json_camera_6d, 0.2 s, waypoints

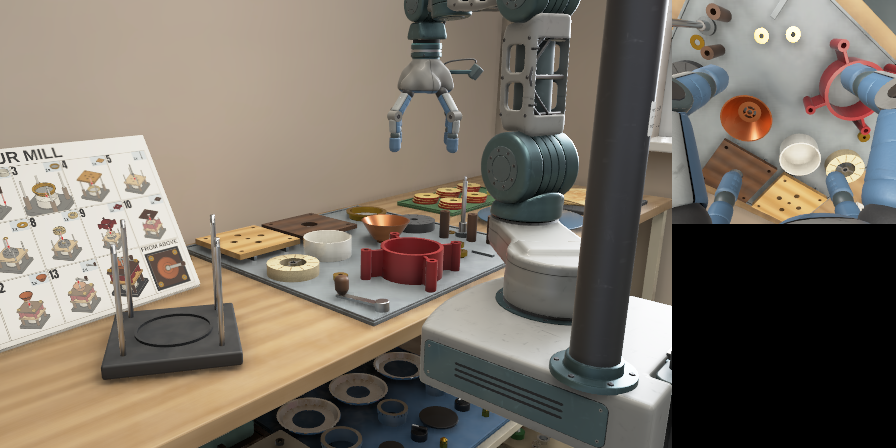R 176 -168 1228, 0 97 25, -79 16 -59, 131, tips 0 -74 158, 76 0 158, 0 76 158, -76 0 158. Base. Camera 397, 0 -97 -26
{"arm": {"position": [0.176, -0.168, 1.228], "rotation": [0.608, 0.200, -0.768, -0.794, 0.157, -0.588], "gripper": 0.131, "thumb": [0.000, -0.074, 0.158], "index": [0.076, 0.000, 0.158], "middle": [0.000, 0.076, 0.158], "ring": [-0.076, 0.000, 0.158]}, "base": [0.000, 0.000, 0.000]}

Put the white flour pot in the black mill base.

{"arm": {"position": [0.137, -0.136, 1.234], "rotation": [0.529, 0.214, -0.821, -0.848, 0.137, -0.511], "gripper": 0.118, "thumb": [0.000, -0.065, 0.158], "index": [0.061, 0.000, 0.158], "middle": [0.000, 0.061, 0.158], "ring": [-0.061, 0.000, 0.158]}, "base": [0.000, 0.000, 0.000]}
